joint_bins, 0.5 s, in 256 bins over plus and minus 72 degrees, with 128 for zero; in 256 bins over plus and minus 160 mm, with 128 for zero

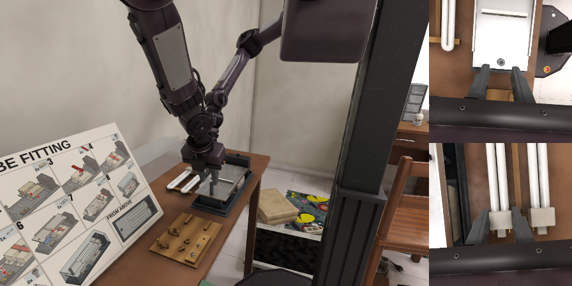R joints 66 23 -125 81 -22 -2 -125, 394 -19 27, 0 42 -91, 100 0 0, 31. L joints 71 61 -126 117 -28 -14 -140, 284 160 112, -1 -38 -93, -100 0 0, 30. Torso joints 918. Base. Camera 24 727 454, 37 -86 -35, -91 -40 2

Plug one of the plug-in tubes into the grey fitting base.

139 145 127 161 123 114 132 48 118 118 128 118 138 125 127 0 128 128 128 128
